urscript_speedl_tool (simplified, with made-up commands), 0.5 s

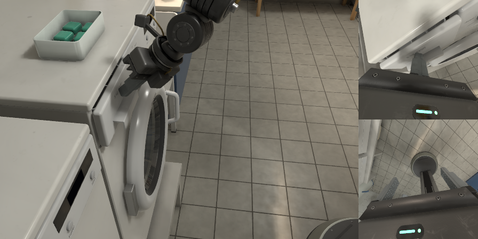R 514 341 856, 0 100 0, 80 0 59, 110. L -129 419 581, -69 71 10, 60 50 62, 0. Camera 1566, -1 66 75, 100 2 0

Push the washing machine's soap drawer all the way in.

right: speedl(in_tool([0.000, 0.000, 0.000, 0.00, 0.00, 0.00]), a=5)
right: rq_move(0)
left: speedl(in_tool([0.021, -0.022, 0.030, 0.00, 0.00, 0.00]), a=5)
left: rq_move(254)
